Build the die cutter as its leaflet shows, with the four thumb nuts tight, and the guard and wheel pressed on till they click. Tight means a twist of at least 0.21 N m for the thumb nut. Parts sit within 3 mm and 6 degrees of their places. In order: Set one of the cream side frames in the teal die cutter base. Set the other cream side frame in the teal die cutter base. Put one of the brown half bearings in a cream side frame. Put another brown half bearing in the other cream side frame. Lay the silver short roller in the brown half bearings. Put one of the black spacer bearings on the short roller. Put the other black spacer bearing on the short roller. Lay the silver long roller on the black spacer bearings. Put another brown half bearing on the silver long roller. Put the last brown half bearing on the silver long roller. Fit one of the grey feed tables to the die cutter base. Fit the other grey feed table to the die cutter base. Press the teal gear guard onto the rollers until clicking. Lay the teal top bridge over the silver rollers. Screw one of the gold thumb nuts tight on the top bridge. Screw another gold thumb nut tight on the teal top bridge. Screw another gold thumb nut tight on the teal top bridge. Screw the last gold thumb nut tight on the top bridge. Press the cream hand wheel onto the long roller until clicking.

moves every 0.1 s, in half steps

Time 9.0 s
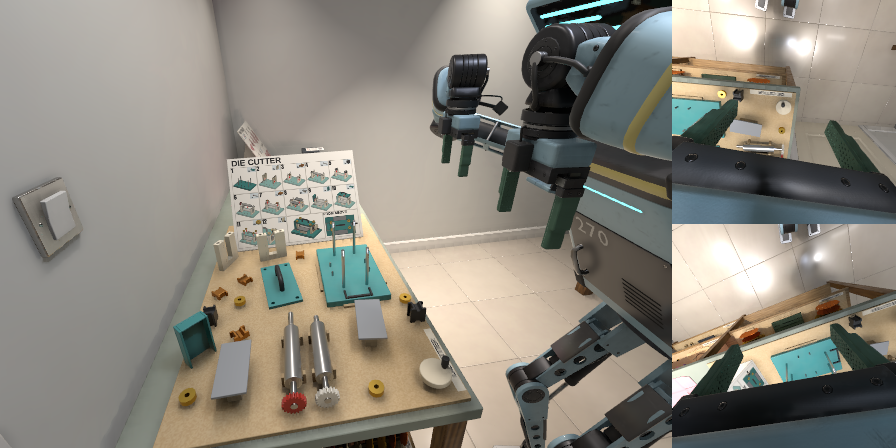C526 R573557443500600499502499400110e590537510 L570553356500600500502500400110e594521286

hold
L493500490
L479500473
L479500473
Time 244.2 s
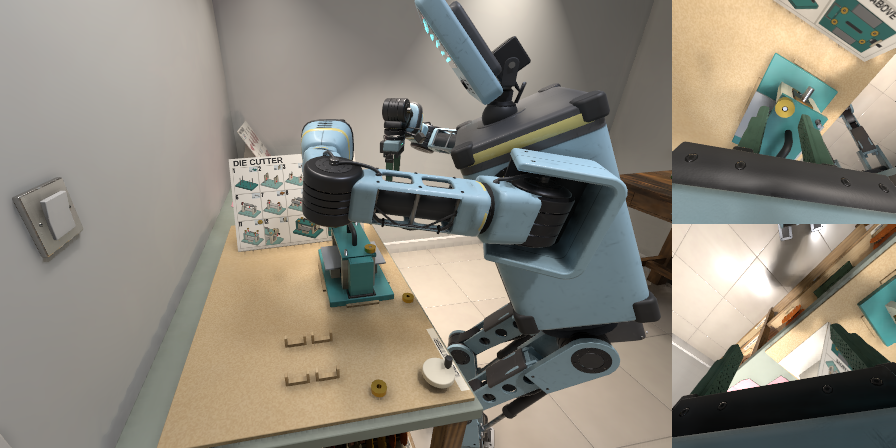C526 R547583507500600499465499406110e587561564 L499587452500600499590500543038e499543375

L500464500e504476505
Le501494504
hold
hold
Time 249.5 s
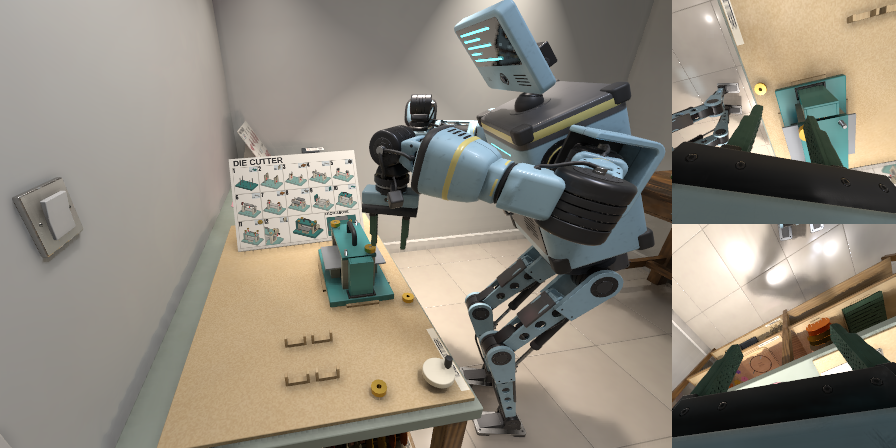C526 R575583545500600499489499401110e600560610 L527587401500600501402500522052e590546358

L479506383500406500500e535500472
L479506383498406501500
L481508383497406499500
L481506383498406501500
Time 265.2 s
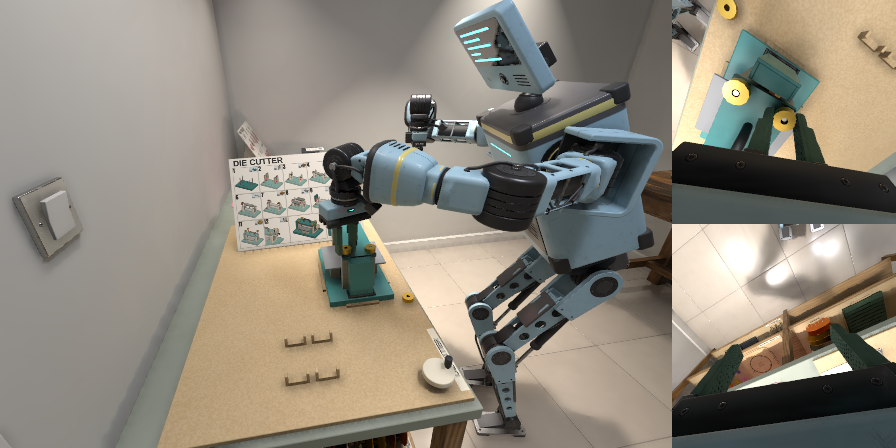C526 R574583545500600499489499401110e600560610 L504597415499600501412500453025e572549376

L505502496498618501500
L505502496498616501500
L505502494498616501500e501498497
L503502495498614501500
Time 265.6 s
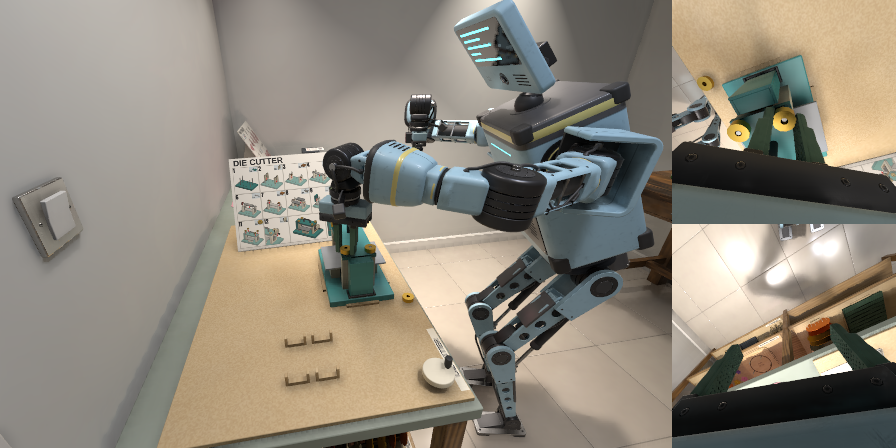C526 R574583545500600499489499401110e600560610 L504597415500600501408499540025e572549376

L503502495499612503500
L503502495499610503500
L501502496498610501500e500498500
L501502496498610501500
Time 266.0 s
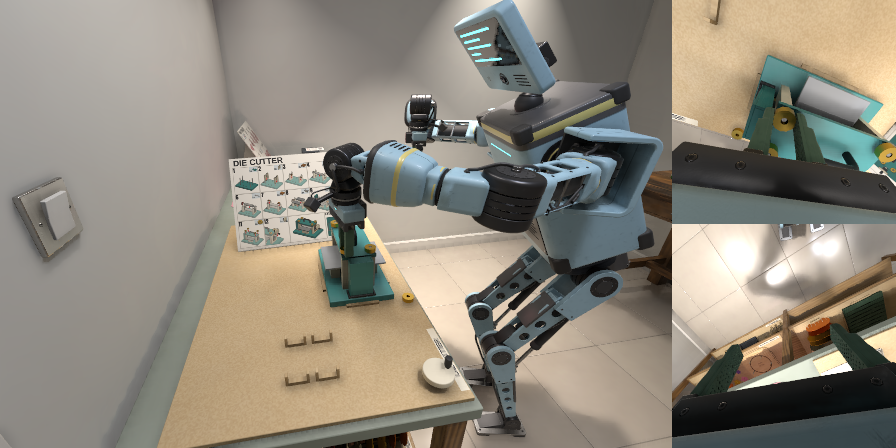C526 R574583545500600499489499401110e599560610 L505597415500600501470499595025e572549376

L501502497499610503500
L501502497498578501500
L501502497500532500500
hold
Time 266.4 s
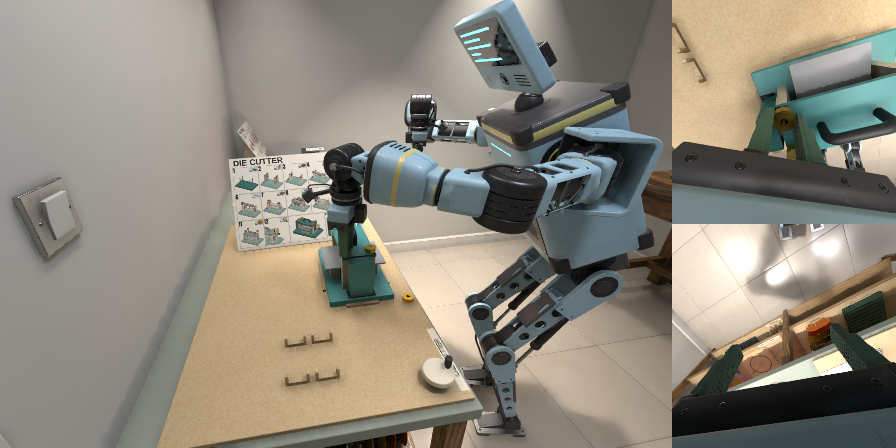C526 R574583545500600499489499401110e599560610 L505597415499600501535499594025e573550376

hold
L500500500500500500500
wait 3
L500500500500454500515
L501500497500408500510
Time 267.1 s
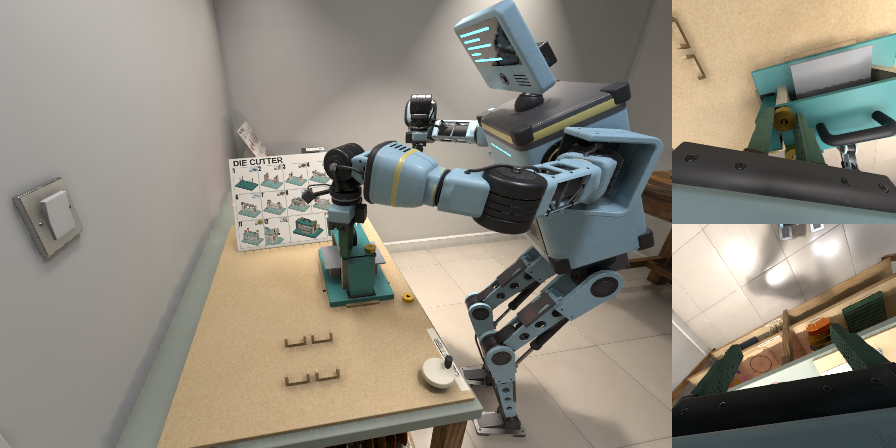C526 R574583545500600499489499401110e599560610 L505597415499600501522499598030e572550376

L501500497499394498500e502498499
L500500500499390498500
L499500503500388500500
L501502502500390500500e503498497
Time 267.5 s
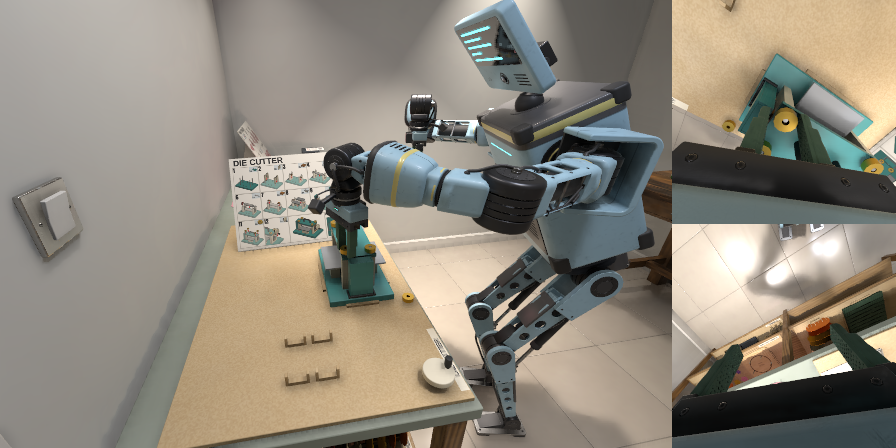C526 R574583545500600499489499401110e600560610 L505597415499600500442499582035e572551376

L500500500502390499500
L500498500502388499500
L500498500500388500500e502496499
L500502500499390498500
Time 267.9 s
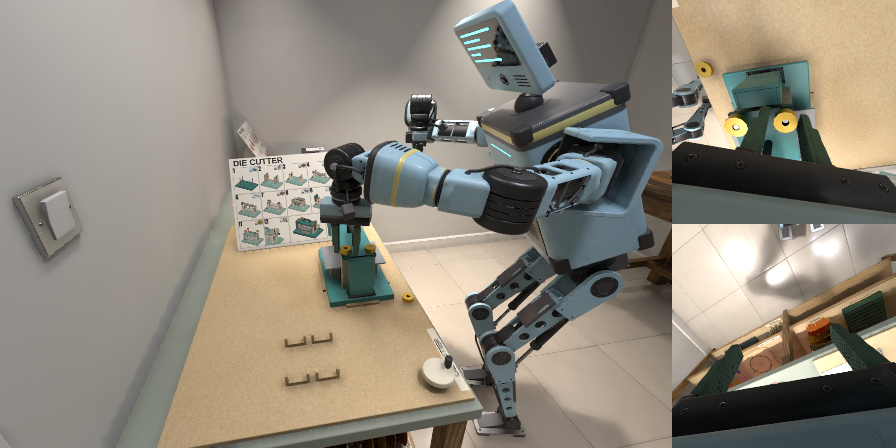C526 R574583545500600499489499401110e599560610 L505597415499600501401499511035e573550376

L498500501502388499500
L500502500502388499500e498498501
L500500500500390500500
L500500500500390500500
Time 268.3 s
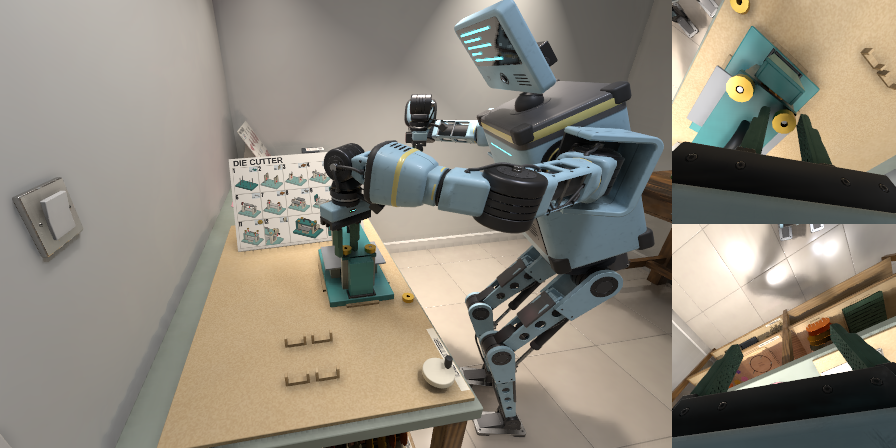C526 R574583545500600499489499401110e600560610 L505597415499600501426500432035e573550376

L501500502501390497500
L500500500501390497500e502496499
L500500500500390500500
L500498500500390500500
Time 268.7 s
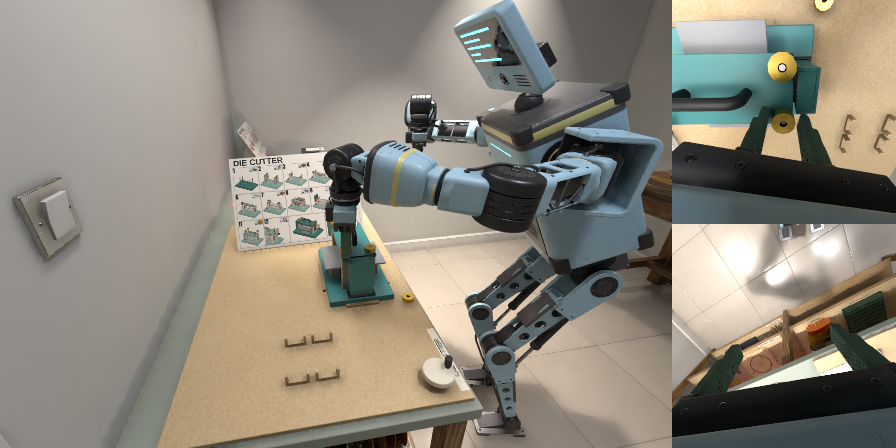C526 R574583545500600499489499401110e599561610 L505597415499600500502500400035e572550376

L500500500502388499500e500498500
L500502500502388499500
L499500498500390500500
L499500498499390498500e502500499
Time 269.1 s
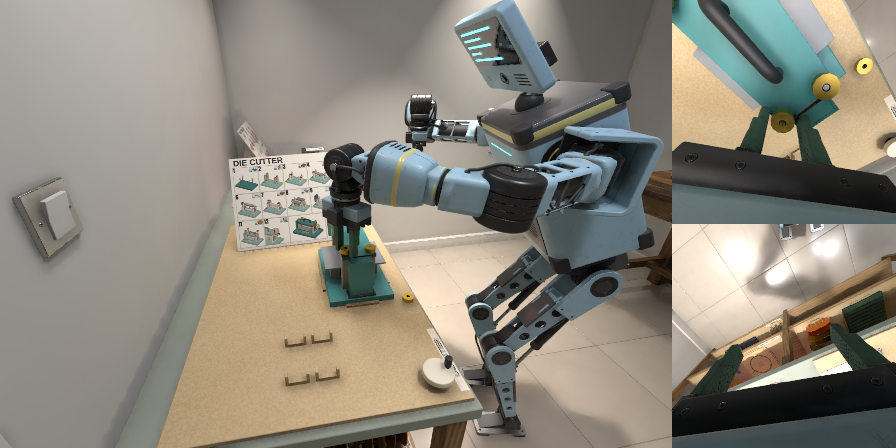C526 R574583545500600499489499401110e600560610 L505597415499600501576501436035e572550376

L500498500500388500500
L501500502500388500500e500498500
L500500500502390499478
L500500500502424499500
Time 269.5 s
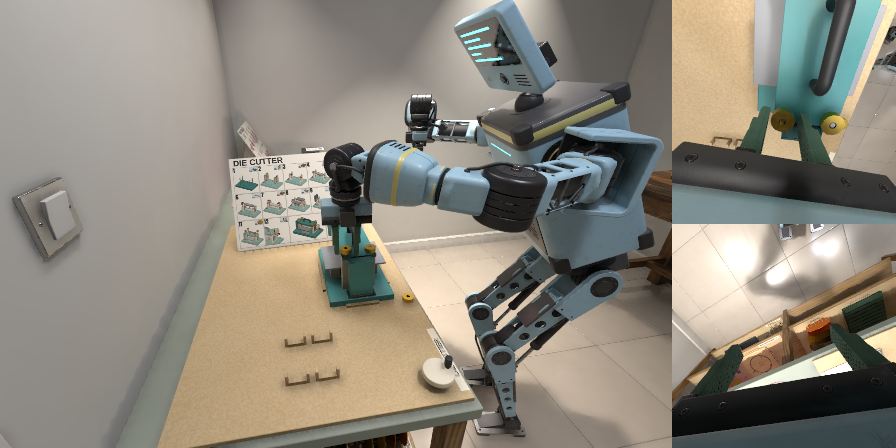C526 R575583545500600499489499401110e600560610 L505597415499600501599500515034e572550376

L500502500500470500500
hold
hold
L502500499500534500500e503494497
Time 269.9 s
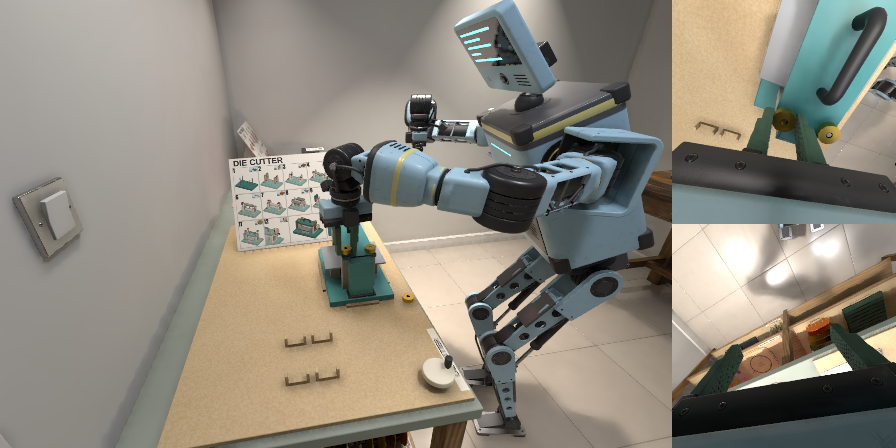C526 R574583545500600499489499401110e600560610 L504597415499600501596501529027e572550376

L502502499500580500500
L502502499498606501500
L502502499498614501500
L502502499498614501500e500496500
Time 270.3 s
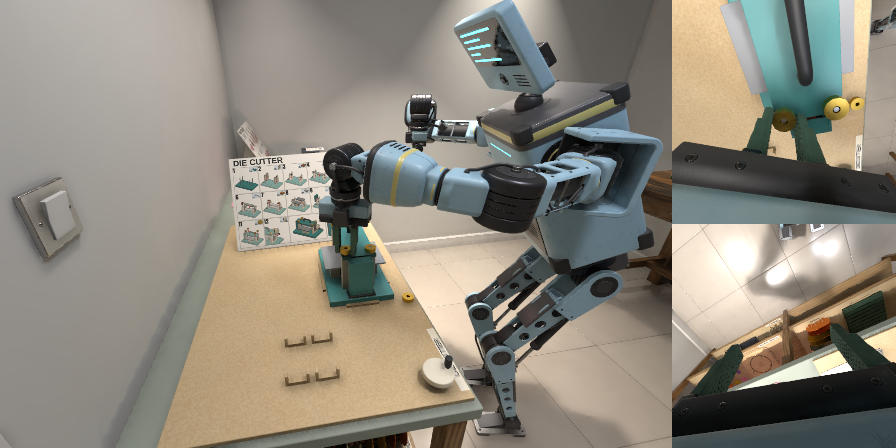C526 R574583545500600499489499401110e599560610 L504597415499600501592501460027e572550376

L504502499500614500500
L504502499500614500500
L504502499498612501500
L504502499498612501500e498498501
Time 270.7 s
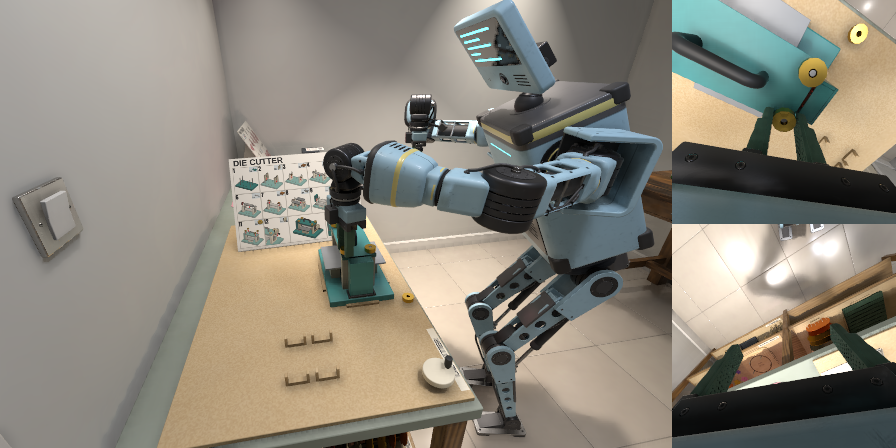C526 R574583545500600499489499401110e599560610 L504597415499600501530501405027e572550376

L504502499497614499500
L504502499497614499500
L504502499497614499500
L504502499497614499500e502496499
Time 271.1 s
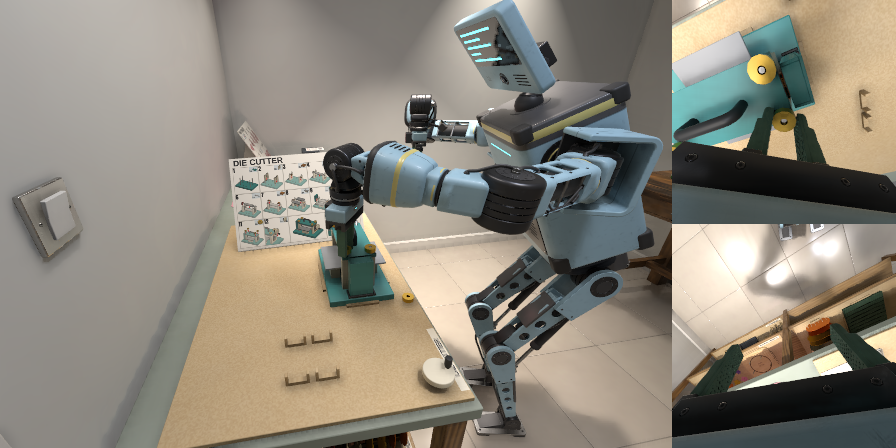C526 R574583545500600499489499401110e600560610 L504597415499600501448500414027e572550376

L504502499498614501500
L504502499498614501500
L503502497498614501500
L503502497498612501500e498498501
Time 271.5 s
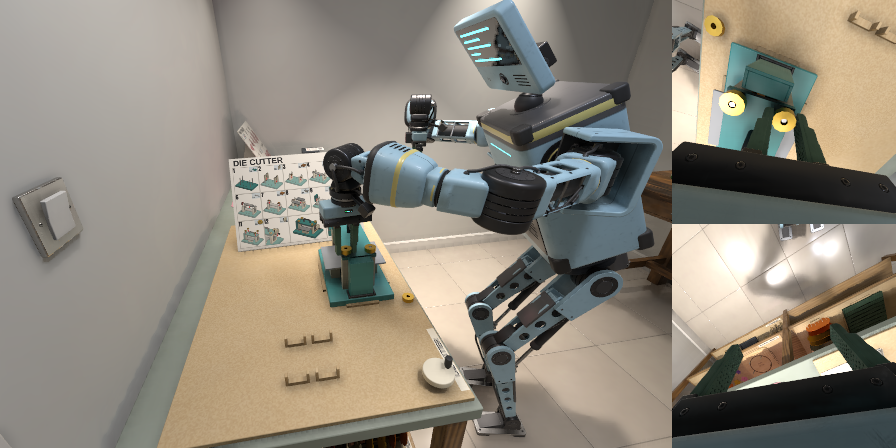C526 R574583545500600499489499401110e600560610 L504597415499600501404499473027e572551376

L503502497498612501500
L503502497498614501500
L503502497498614501500e501498497
L501502497498614501500
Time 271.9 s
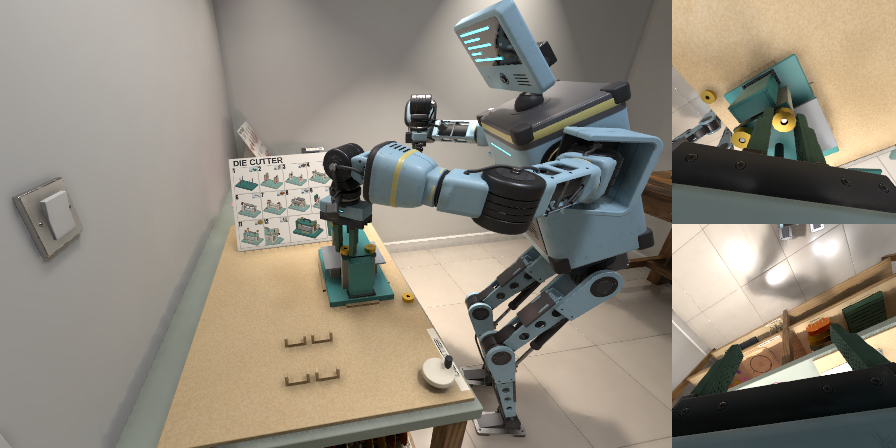C526 R574583545500600499489499401110e600560610 L504597415499600501416499554027e572550376

L501502497498614501500
L501502497500612500500
L501502497500582500500e503496497
L502502499500538500500
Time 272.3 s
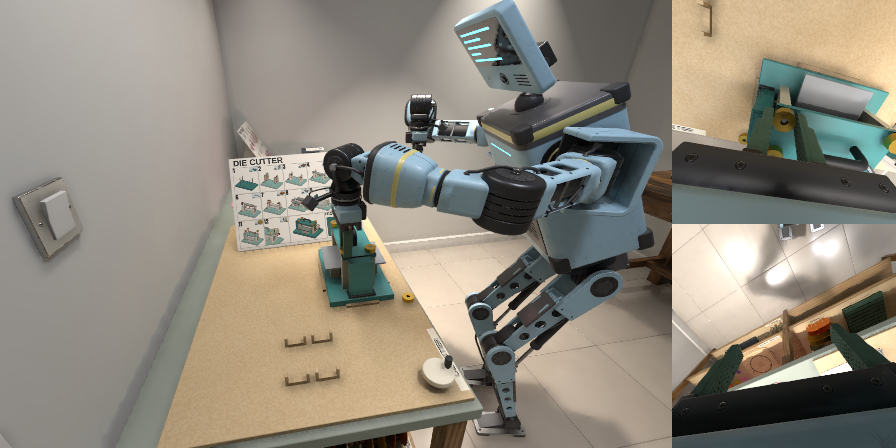C526 R574583545500600499489499401110e600560610 L504597415499600501487499599027e572550376

hold
hold
L501500497499452498514
L501500497499402498508
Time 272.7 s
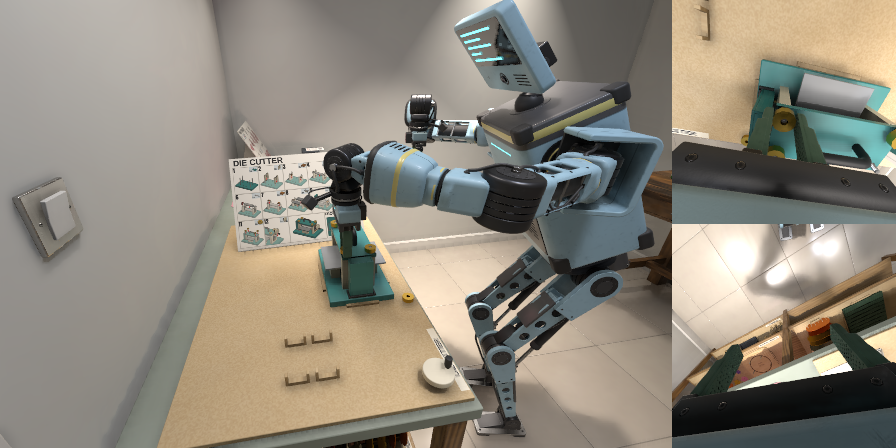C526 R574583545500600499489499401110e600560610 L504597415499600501477499597029e572550376

L502502499500384500500
L503502501500384500500e503496497
L500500500502384499500
L498498501502384499500
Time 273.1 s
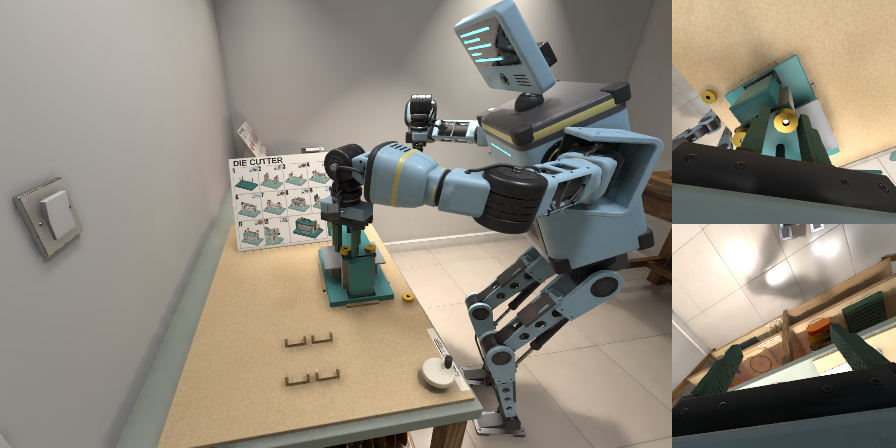C526 R575583545500600499489499401110e599560610 L505597415499600500415499553035e573550376

L500500500499384498500e499498503
L500500500499384498500
L500500500502384499500
L500500500502384499500e500498500
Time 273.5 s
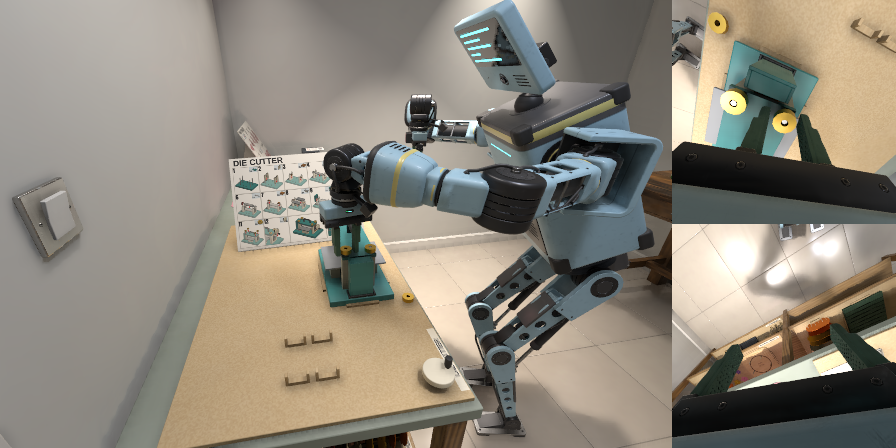C526 R574583545500600499489499401110e599561610 L505597415499600501409500458035e572550376

L500500500500384500500
L500500500500384500500
L500502500502384499500e498498501
L500500500502384499500
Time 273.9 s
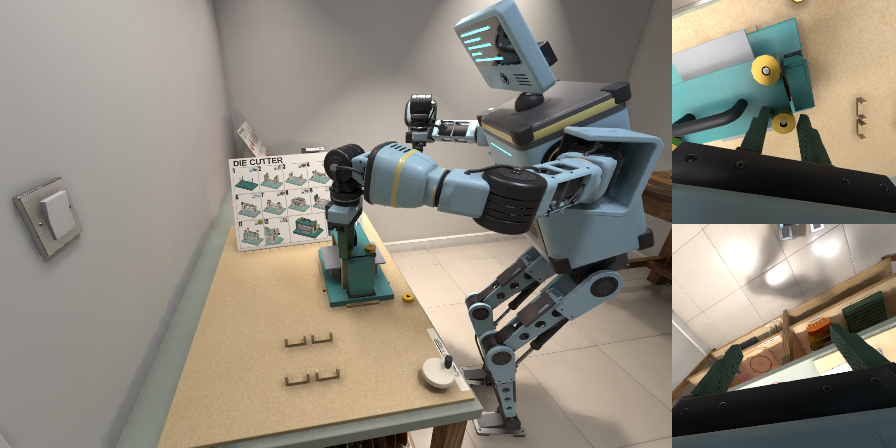C526 R575583545500600499489499401110e600560610 L505597415499600501466500406035e573550376

L500498500500384500500
L500500500499384498500e499498503
L500500500502384499500
L500500500502384499500
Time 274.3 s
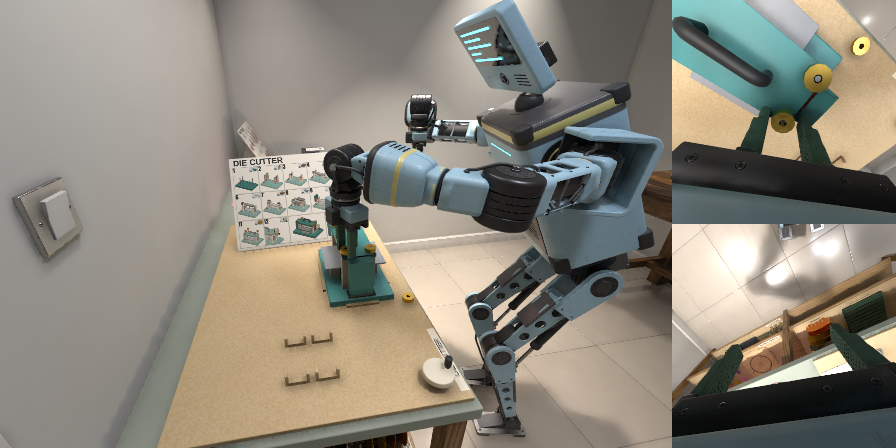C526 R574583545500600499489499401110e600560610 L505597415499600500561501421035e572550376

L500500500502384499500e498498501
L500500500500384500500
L500500500500384500500
L500500500502384499500e500496500
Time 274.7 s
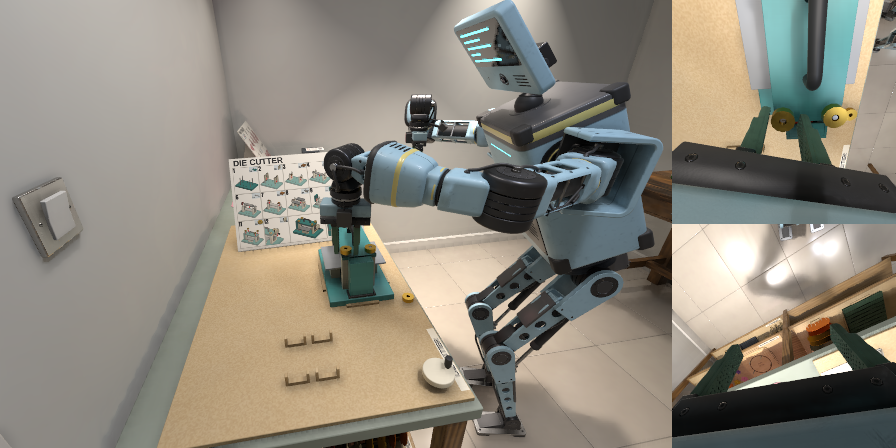C526 R575583545500600499489499401110e599561610 L505597415499600500600501497035e572550376

L500500500502384499500
L500498500500392500479
L502502499499434498500
L500500500
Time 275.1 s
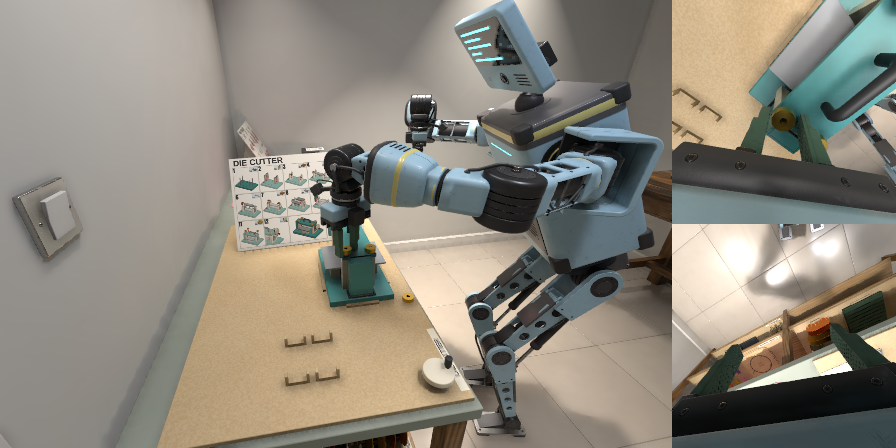C526 R575583545500600499489499401110e600560610 L505597415500600501576500564035e572550376

L500500500500496500500
hold
hold
L501500502500502500500
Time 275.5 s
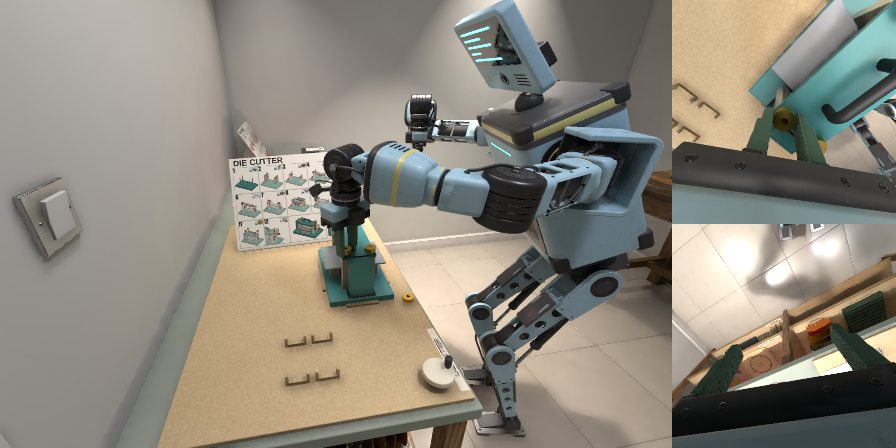C526 R574583545500600499489499401110e600560610 L505597415500600501575500566027e572550376

hold
L501500502500508500500
L501500502500548500500e500494500
L501500502500590500500
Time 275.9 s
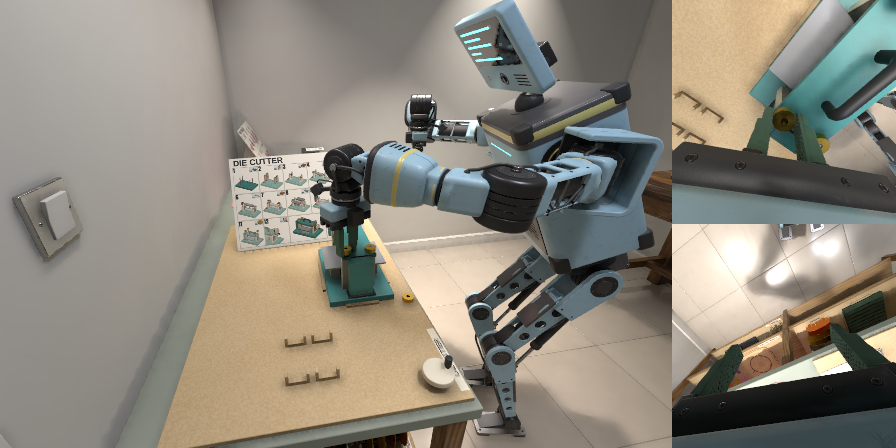C526 R574583544500600499489499401110e600560610 L505597414499600500585500553027e572549376

L501500502500608500500
L503500501500610500500e503500497
L503500501500614500500
L503500501500612500500
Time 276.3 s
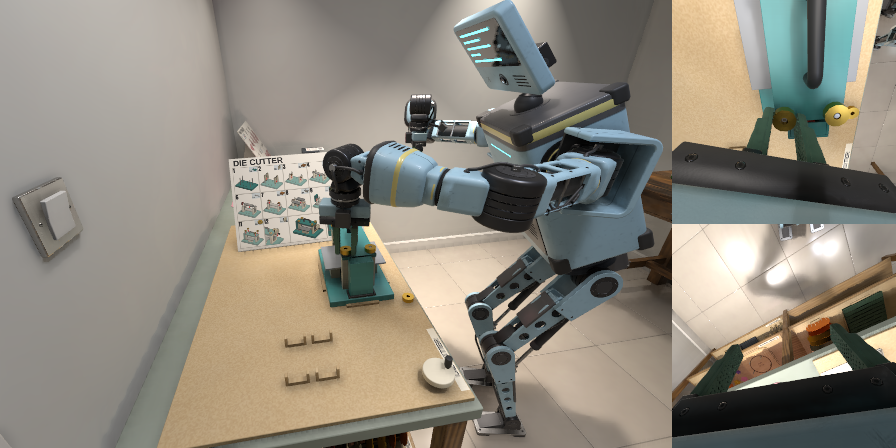C526 R574583545500600499489499401110e599561610 L504597414499600501596501473027e572550376

L503500501500612500500e502498499
L504500501500612500500
L504500501498612501500
L502500499498612501500
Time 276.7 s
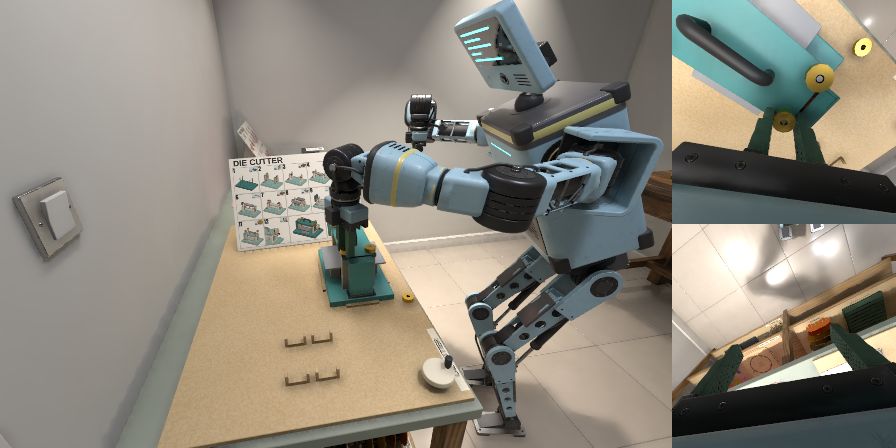C526 R574583545500600499489499401110e600560610 L504597415499600501544501410025e572550376

L502500499500612500500e503498497
L502500499500612500500
L502500499498612501500
L502500499498612501500e502498499
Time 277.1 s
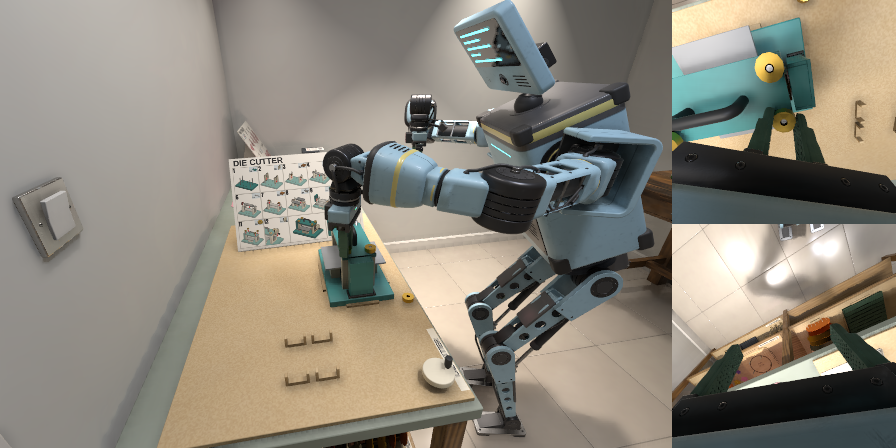C526 R574583545500600499489499401110e599561610 L504597415499600501460501408025e572550376

L502500499498612501500
L502500499498612501500
L502500499498610501500
L502500499499612503500e501496497
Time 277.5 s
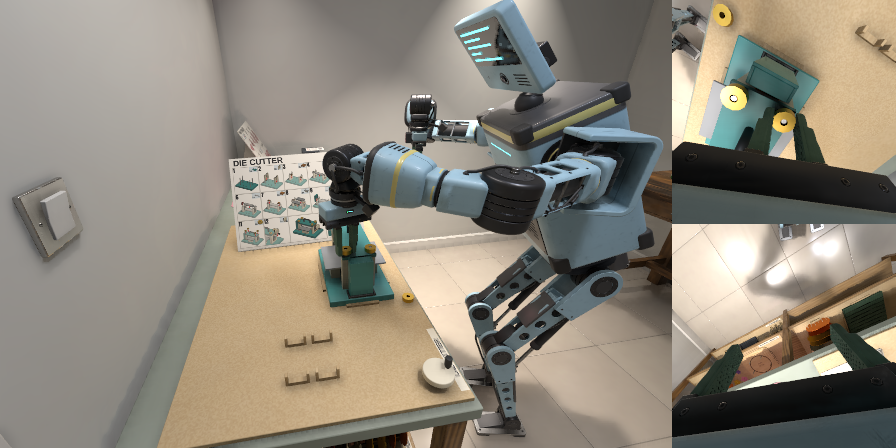C526 R574583545500600499489499401110e600560610 L504597415500600501405500469025e572551376

L502500499499610503500
L502500499498610501500
L502500499498612501500
L504500499499612503500e503498495
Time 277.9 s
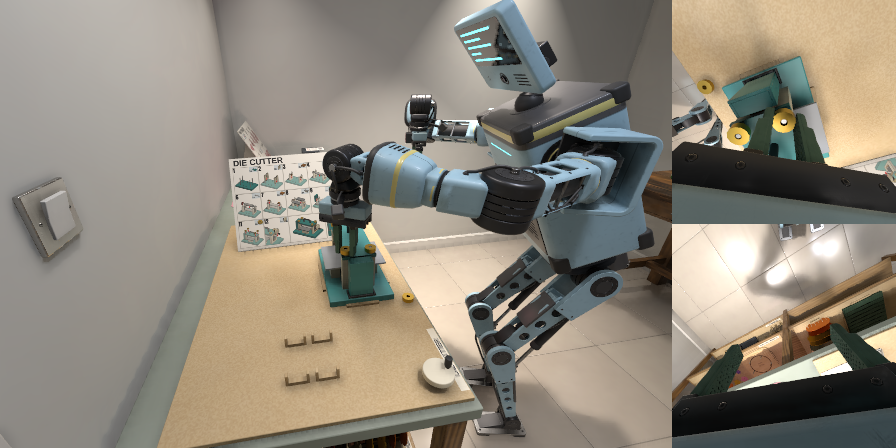C526 R574583545500600499489499401110e600560610 L504597415500600501414499551025e572551376

L504500499501606502500
L504500499500568500500
L504500499500526500500
hold
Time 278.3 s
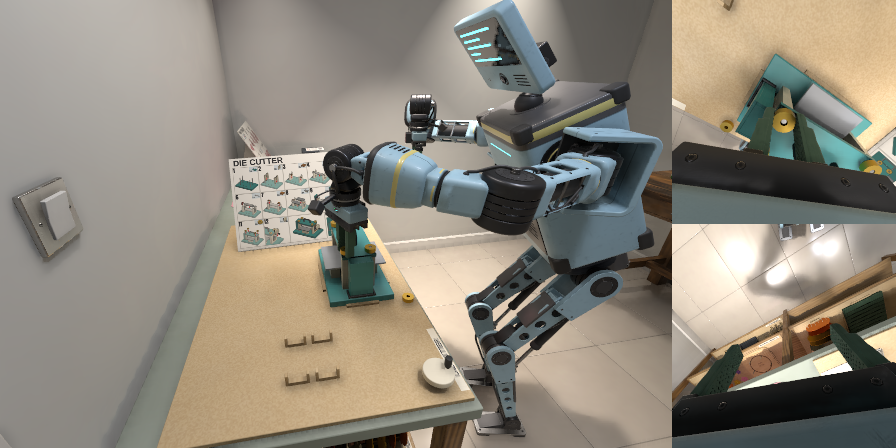C526 R574583545500600499489499401110e600560610 L504597415499600501451499587025e572551376

hold
L502500499500500500500
hold
hold
hold
L500500500
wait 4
L502500499500456500515
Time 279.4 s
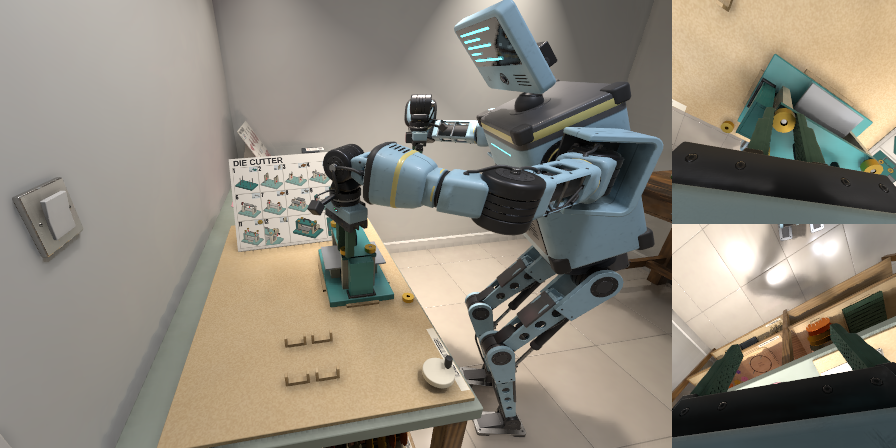C526 R574583545500600499489499401110e600560610 L504597415499600501452499588025e572551376

L502500499500412500510
L502500499502396499500
L502500499502392499500e501496497
L499500498499390498500
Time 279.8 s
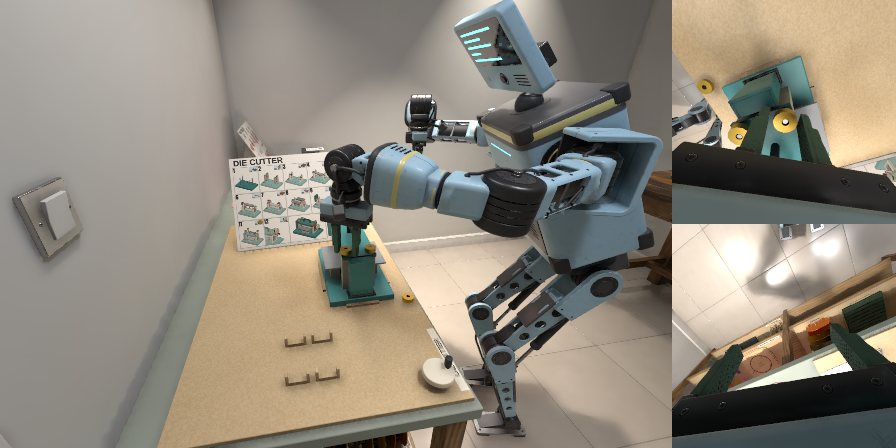C526 R574583545500600499489499401110e599560610 L505597415499600501405499532035e573551376

L500500500499388498500
L500502500502388499500e498498501
L500500500502390499500
L500498500500390500500
